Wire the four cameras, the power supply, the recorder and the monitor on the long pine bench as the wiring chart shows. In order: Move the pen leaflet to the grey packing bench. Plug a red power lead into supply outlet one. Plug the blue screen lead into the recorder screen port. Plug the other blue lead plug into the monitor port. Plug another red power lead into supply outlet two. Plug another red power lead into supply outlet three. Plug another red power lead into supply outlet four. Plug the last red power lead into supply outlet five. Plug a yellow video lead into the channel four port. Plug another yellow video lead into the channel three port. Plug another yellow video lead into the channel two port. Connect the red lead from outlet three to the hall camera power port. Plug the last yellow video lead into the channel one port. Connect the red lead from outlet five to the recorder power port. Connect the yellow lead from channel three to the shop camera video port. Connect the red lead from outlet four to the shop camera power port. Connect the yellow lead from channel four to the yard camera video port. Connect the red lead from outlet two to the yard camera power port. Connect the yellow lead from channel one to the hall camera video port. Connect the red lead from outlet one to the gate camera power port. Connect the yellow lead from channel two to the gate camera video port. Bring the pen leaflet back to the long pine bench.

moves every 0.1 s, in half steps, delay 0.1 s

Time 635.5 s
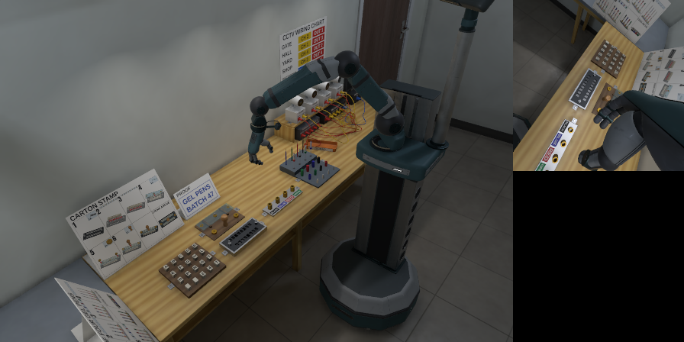C536 R490725579541585533428552454049t515514624i521579626m504579625e571634591

B540500499
B545500499
B549500499
B553500499
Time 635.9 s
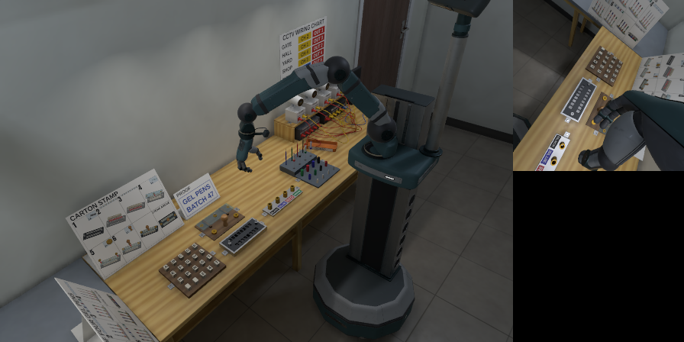C536 R478725566541585533428552454049t515514624i521579626m504579625e559634578

B558500499
B562500499
B565500500
B567500500
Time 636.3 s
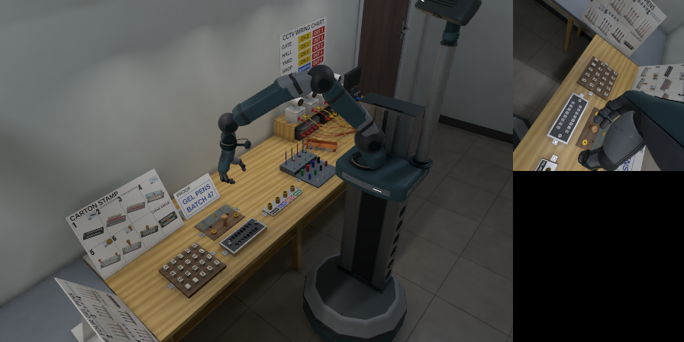C536 R461725547541585533428552454049t515514624i521579626m504579625e543634560

B569500499
B571500499
B573500499
B574500499
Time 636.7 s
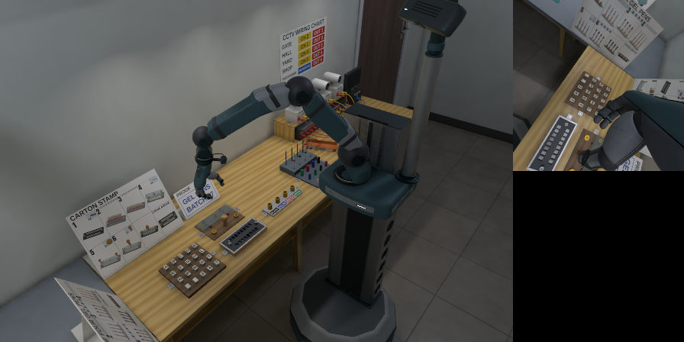C536 R437725521541585532428552454049t515514624i521579626m504579625e517634532

B573500499
B573500499
B572500499
B571500500
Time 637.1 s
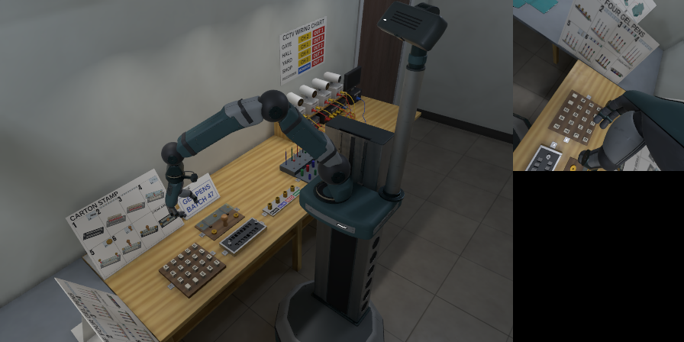C536 R416725498541585532428552455049t515514624i521579626m504579625e496634508

B568500500
B566500499
B563500499
B561500499
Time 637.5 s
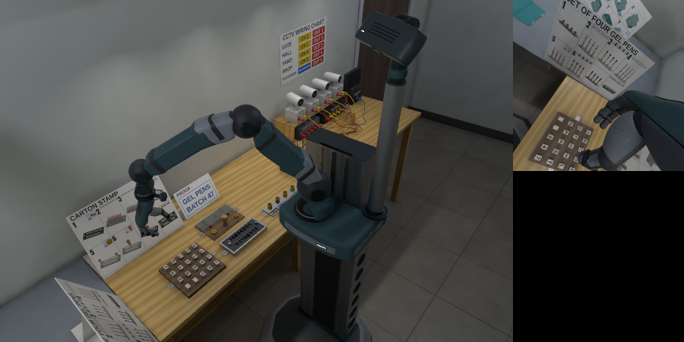C536 R399725479541585532428552455049t515514624i521579626m504579625e481634492

B556500500
B552500500
B548500500
B543500499
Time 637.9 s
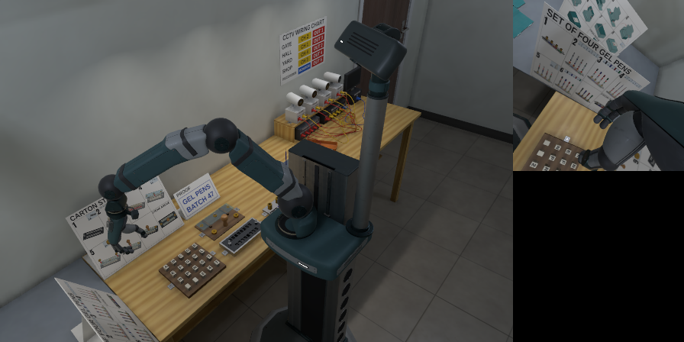C536 R382725462541585532427552455049t515514624i521579626m504579625e464634473

B537500499
B532500500
B526500500
B520500500
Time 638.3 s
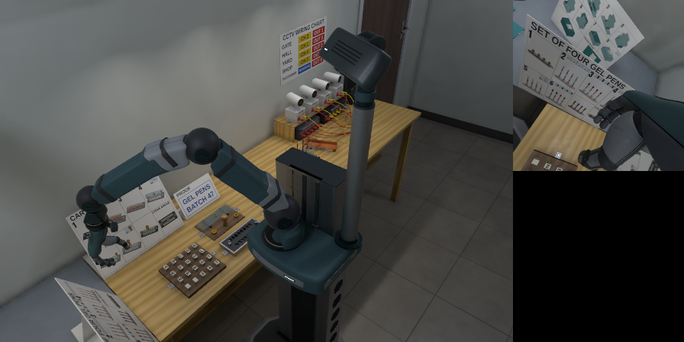C536 R372725450541585532427552455049t515514624i521579626m504579625e453634461

B514500500
B508500500
hold
hold
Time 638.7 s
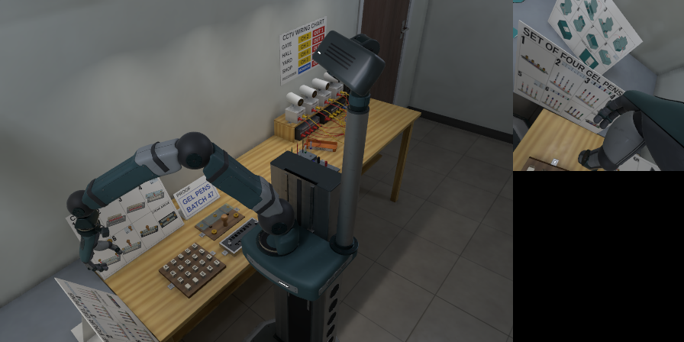C536 R368725446541585532427552455049t515514624i521579626m504579625e448634456

R493498483500496500500
R483500459500492500500
R470502428500486500500
R458500405500482500500
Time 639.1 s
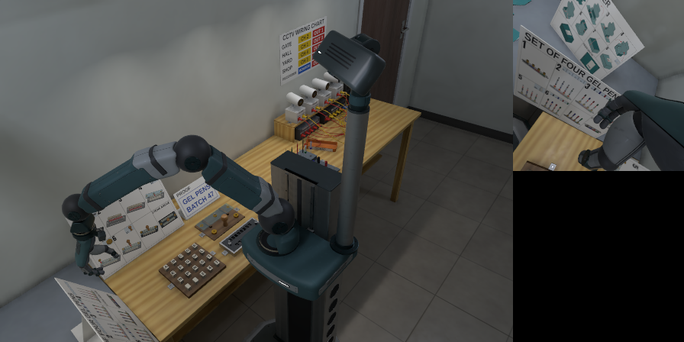C536 R366725441540585534429552452049t515514624i521579626m504579625e447635454

R452504391500482500500
R453510387500482500500
R458518397500484500500
R463522415499486502500
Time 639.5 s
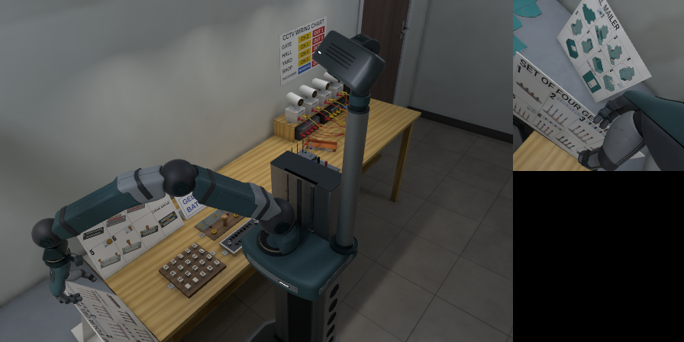C536 R356726417535585539437553443049t515514624i521579626m504579625e437646444

R477524447499492502500
R489524474
R497514491
R499504498
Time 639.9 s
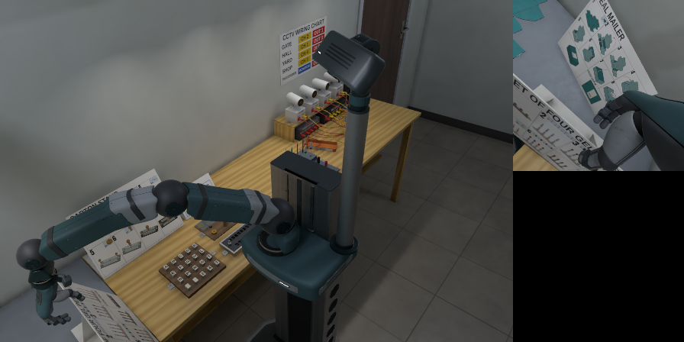C536 R351731407533585541440552440049t515514624i521579626m504579625e431657437

hold
hold
R499512504t500503500i500498500m500499500
R498526508t501510499i500494499m500497499
R498548514t500504500i500497500m500498500
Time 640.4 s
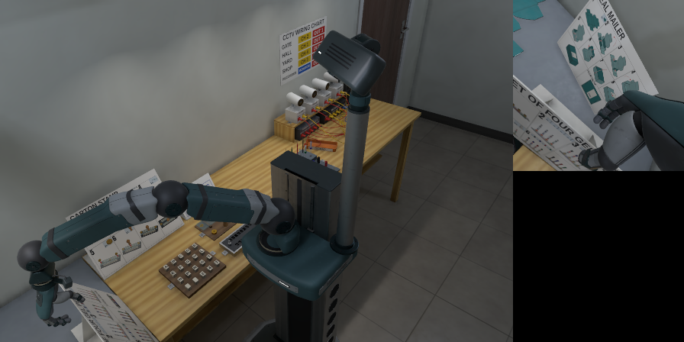C536 R351733408533585541440552440048t515516624i521578626m504579625e431658437

R500562521500502500500t501510498i500493499m500495499
R506562523t500497500i500502500m500499500
R511554520
R510538516t499494501
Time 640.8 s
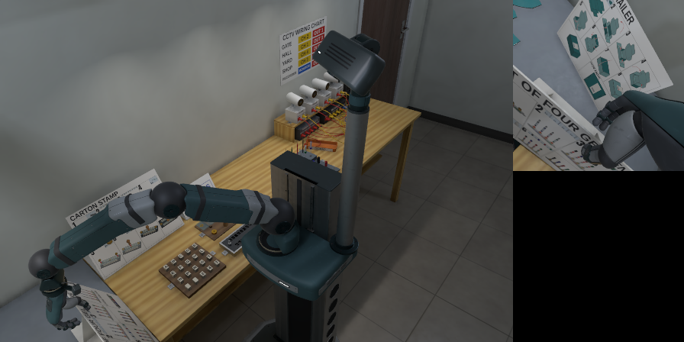C536 R352746412533585541439552440037t516522623i521574625m504575625e429660438

R507524511
hold
hold
hold
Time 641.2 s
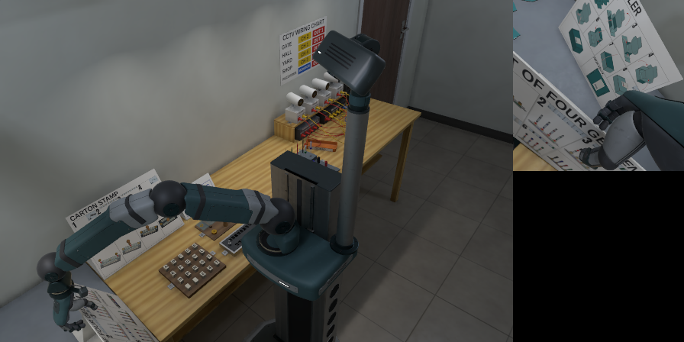C536 R353750414533585541439552440044t515517624i521576625m504576625e429659439

hold
R500500500t500506500i500496500m500496500
hold
Ri500496500m500496500
Rt500504500i500496500m500496500
Rt500504500i500496500m500496500
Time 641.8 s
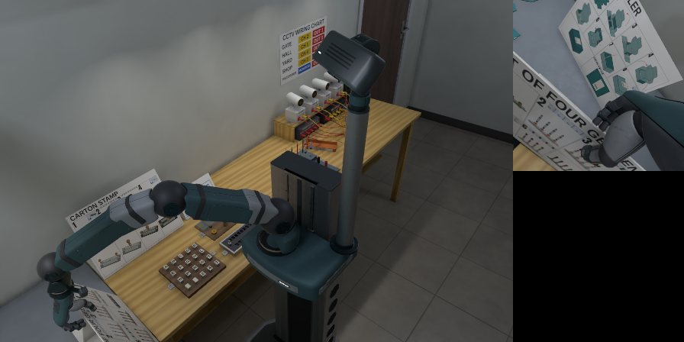C536 R353750414533585541439552440035t515523624i521572625m504572625e429659439

Ri500496500m500496500
Rt500504500i500496500m500496500
Rt500504500i500496500m500496500
Rt500504500i500496500m500496500
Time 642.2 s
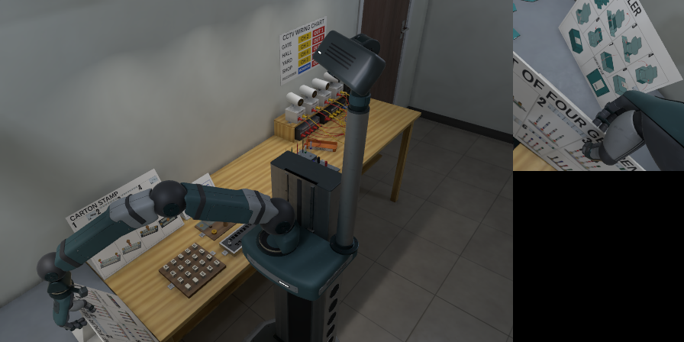C536 R353750414533585541439552440026t515526624i521568625m504567625e429659439

Rt500504500i500496500m500496500
Rt500504500i500496500m500496500
Rt500504500i500496500m500496500
Rt500504500i500496500m500496500
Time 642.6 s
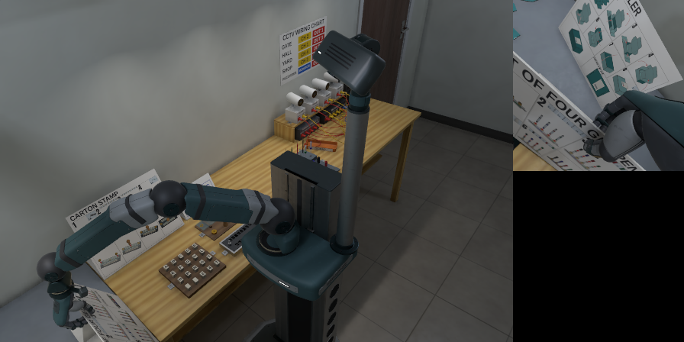C536 R353750414533585541439552440016t515531624i521563625m504562625e429659439

Rt500504500i500496500m500496500
Rt500504500i500496500m500496500
Rt499504500i500496500m500496500
Rt499504500i500496500m500496500
